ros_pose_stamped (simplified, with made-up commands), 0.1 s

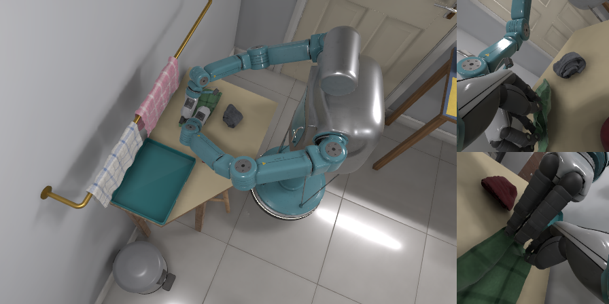R 622 26 844, 14 -4 -99, 25 97 0, 0, tips 15 40 123, 21 54 125, 4 55 124. L 555 26 882, 10 -38 -92, 30 89 -34, 0, tips 15 -37 125, 22 -50 126, 4 -48 126. Base. Camera 464 761 2213, -3 -41 -91, -99 -14 10
right_pose: {position: {x: 0.6222, y: 0.0257, z: 0.8436}, orientation: {x: 0.124, y: 0.990, z: -0.011, w: 0.070}}
right_gripper: {position: 0.0000}
right_thumb: {thumb_x: 0.0152, thumb_y: 0.0399, thumb_z: 0.1234}
right_index: {index_x: 0.0213, index_y: 0.0543, index_z: 0.1247}
right_middle: {middle_x: 0.0037, middle_y: 0.0554, middle_z: 0.1243}
left_pose: {position: {x: 0.5546, y: 0.0263, z: 0.8818}, orientation: {x: 0.139, y: 0.970, z: -0.185, w: 0.080}}
left_gripper: {position: 0.0000}
left_thumb: {thumb_x: 0.0152, thumb_y: -0.0370, thumb_z: 0.1255}
left_index: {index_x: 0.0218, index_y: -0.0499, index_z: 0.1256}
left_middle: {middle_x: 0.0045, middle_y: -0.0477, middle_z: 0.1262}
base: {forward: 0.0000, left: 0.0000, turn_left: 0.000}

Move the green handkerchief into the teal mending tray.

right_pose: {position: {x: 0.6222, y: 0.0255, z: 0.8436}, orientation: {x: 0.124, y: 0.990, z: -0.011, w: 0.070}}
right_gripper: {position: 0.0269}
right_thumb: {thumb_x: 0.0152, thumb_y: 0.0219, thumb_z: 0.1244}
right_index: {index_x: 0.0213, index_y: 0.0723, index_z: 0.1257}
right_middle: {middle_x: 0.0037, middle_y: 0.0694, middle_z: 0.1253}
left_pose: {position: {x: 0.5546, y: 0.0261, z: 0.8818}, orientation: {x: 0.139, y: 0.970, z: -0.185, w: 0.080}}
left_gripper: {position: 0.0003}
left_thumb: {thumb_x: 0.0153, thumb_y: -0.0458, thumb_z: 0.1231}
left_index: {index_x: 0.0208, index_y: -0.0437, index_z: 0.1235}
left_middle: {middle_x: 0.0047, middle_y: -0.0447, middle_z: 0.1248}
